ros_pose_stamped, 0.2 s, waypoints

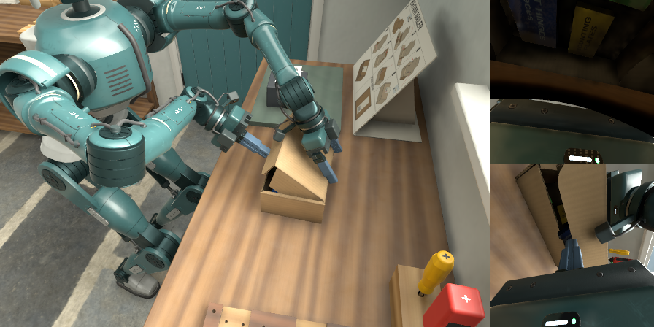R 491 -50 854, 85 4 -53, 53 2 85, 0. L 658 -8 827, 50 3 -86, -6 100 0, 100. Base. Camera 688 -669 1430, -27 67 -69, 94 34 -4
right_pose: {position: {x: 0.4911, y: -0.0495, z: 0.8542}, orientation: {x: 0.604, y: 0.632, z: 0.351, w: 0.334}}
right_gripper: {position: 0.0000}
left_pose: {position: {x: 0.6580, y: -0.0082, z: 0.8270}, orientation: {x: -0.028, y: 0.965, z: 0.010, w: 0.260}}
left_gripper: {position: 0.1000}
base: {forward: 0.0000, left: 0.0000, turn_left: 0.000}

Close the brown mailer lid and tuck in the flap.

right_pose: {position: {x: 0.5042, y: -0.0495, z: 0.8468}, orientation: {x: 0.600, y: 0.625, z: 0.363, w: 0.343}}
right_gripper: {position: 0.0002}
left_pose: {position: {x: 0.6553, y: -0.0098, z: 0.8237}, orientation: {x: -0.023, y: 0.967, z: 0.009, w: 0.255}}
base: {forward: 0.0000, left: -0.0004, turn_left: 0.000}
